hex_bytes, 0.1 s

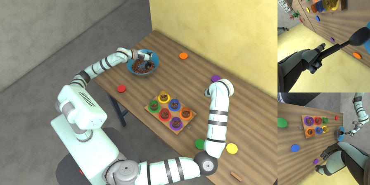R 246 964 575, 59 77 24, -75 41 53, 26, tips 13 20 104, 17 59 105, 4 59 105. L -59 1047 969, 55 30 78, -78 -14 60, 0, tips 55 -81 66, 19 -34 51, 4 -35 46. Base. Camera 1292, -11 83 54, 99 13 0

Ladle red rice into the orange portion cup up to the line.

800800800800800800AD88008008008008008008008008007F29B98C8799841786FFF800800800800800800800800800800800800
